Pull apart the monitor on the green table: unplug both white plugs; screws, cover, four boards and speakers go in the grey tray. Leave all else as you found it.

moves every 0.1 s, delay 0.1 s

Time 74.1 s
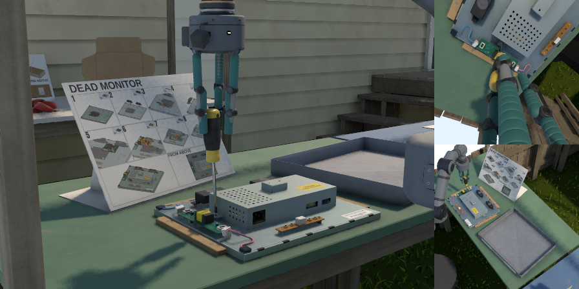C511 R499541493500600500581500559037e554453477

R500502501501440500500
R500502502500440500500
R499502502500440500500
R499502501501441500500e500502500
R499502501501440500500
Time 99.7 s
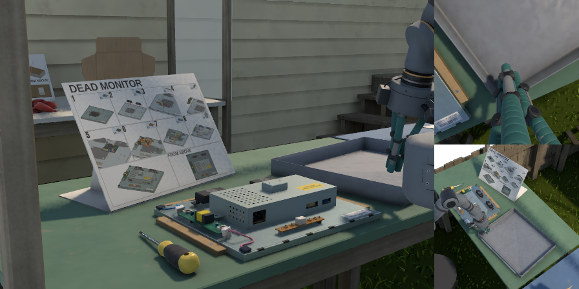C511 R598574542490597523560487579007e620455492

R501527497
R501523497
R501517498
R501511499
R500507500
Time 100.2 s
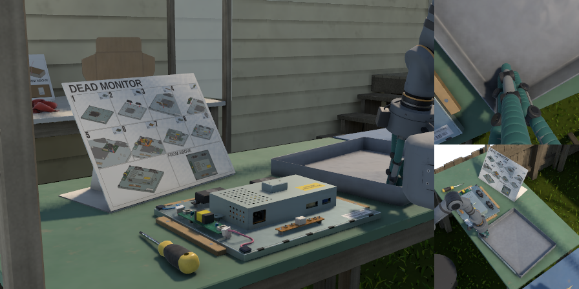C511 R599585541490597523560487579007e618462497

R500503500500500500510
hold
R500501501
hold
hold
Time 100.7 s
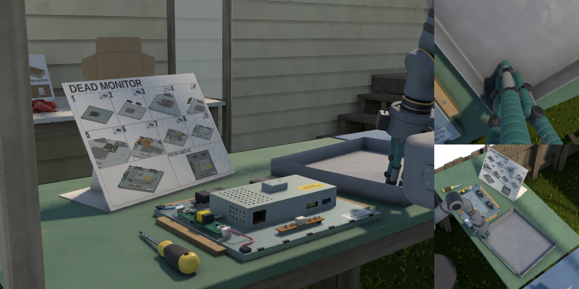C511 R599586541490597523560487579017e618462498

hold
hold
hold
R502484496
R502468492500499500500
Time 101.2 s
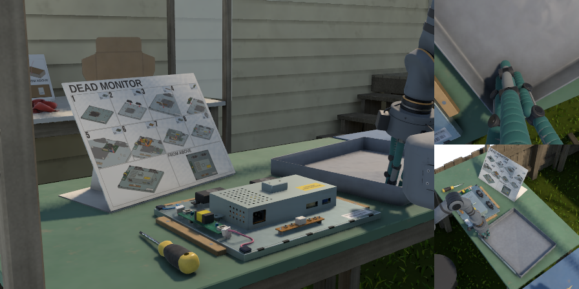C511 R599583540490597523560487579017e618460496

R500457488500497499500
R492456487499494498500
R470469491496486496500
R448487495493477494500
R437498498492472492500
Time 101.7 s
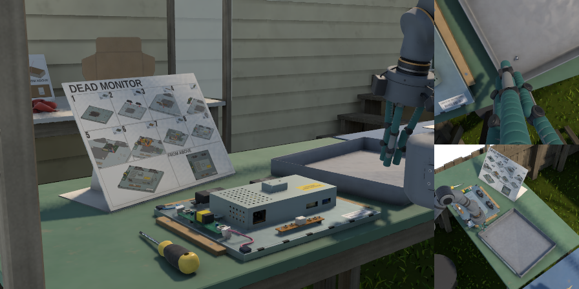C511 R588566535490598517542488590017e614449489

R435501499492471492500
R437501498492472493500
R441502498493473494500e453520518
R455508498496480495500e461518512
R472513499498487497500e471514510
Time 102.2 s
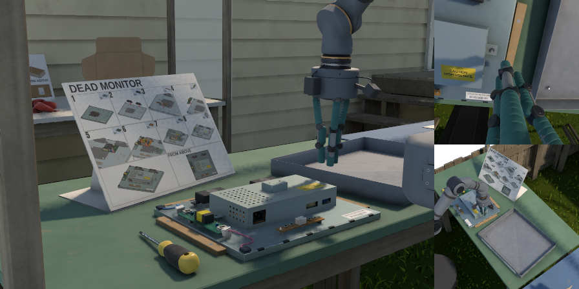C511 R556567534499600501493499600017e589457499

R488509500499494499500e486508506
R497503500e497502501
Re502502499
hold
hold
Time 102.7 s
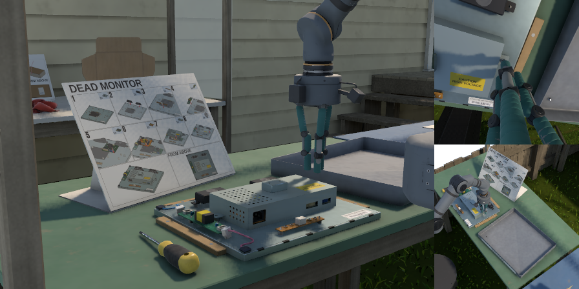C511 R553570534501600500488500599017e585460500

R501507501500500501500
R501515501
R501521500
R500523500
R499518500
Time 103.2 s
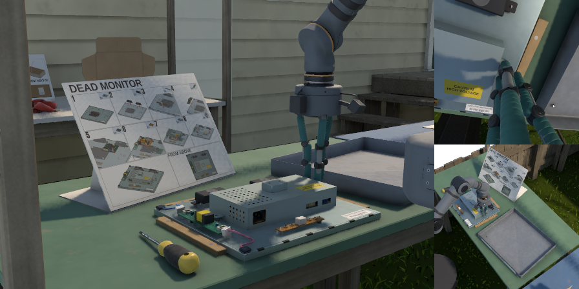C511 R553578534500600500488500599017e584465502

R499512499
R499506499
R500502499500501500483
R499500500
hold
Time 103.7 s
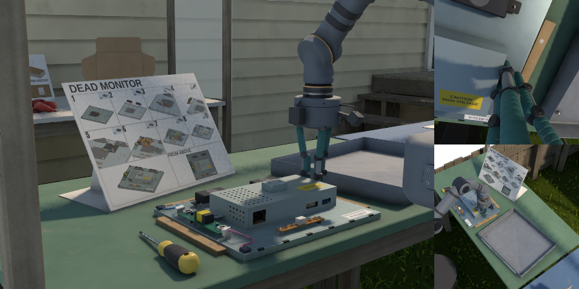C511 R553581534500600500489500599014e583467503

R499500499
hold
R500499500
R501498501
R501496501
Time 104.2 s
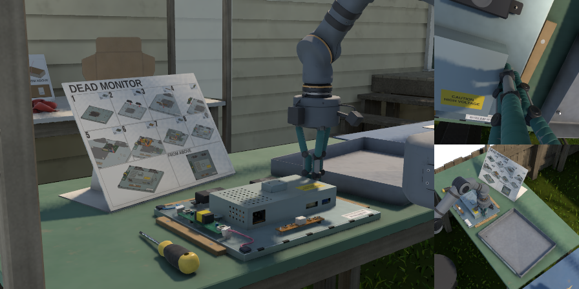C511 R552581533500600500489500599008e582466503

R500496501
R500497500
hold
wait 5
R501500500
hold
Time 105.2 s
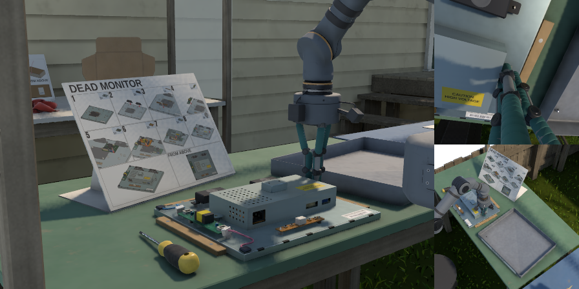C511 R552580534500600500489500599008e583465503

hold
hold
R500483500
R504467501501500501500
R524469506503502502500
